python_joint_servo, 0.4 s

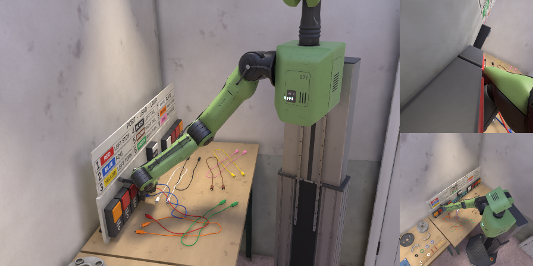R joints 8 36 53 -97 145, 264 -587 44, -6 -26 -96, -92 -36 16, 1, tips 15 35 106, 22 57 110, 6 45 63, -10 43 56. Torso joints 882. Base. Camera 1180 396 877, -74 -55 -39, -58 81 -4
arm.servo_j([0.137, 0.633, 0.934, -1.689, 2.529])
arm.gripper.move(0.001)
arm.move_thumb(0.015, 0.035, 0.106)
arm.move_index(0.022, 0.057, 0.110)
arm.move_middle(0.006, 0.045, 0.063)
arm.move_ring(-0.010, 0.043, 0.056)
torso.move(0.882)
base.move(0.000, 0.000, 0.000)

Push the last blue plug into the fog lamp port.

arm.servo_j([0.098, 0.640, 1.051, -1.795, 2.529])
arm.gripper.move(0.014)
arm.move_thumb(0.015, 0.027, 0.107)
arm.move_index(0.017, 0.068, 0.109)
arm.move_middle(0.006, 0.044, 0.068)
arm.move_ring(-0.010, 0.042, 0.060)
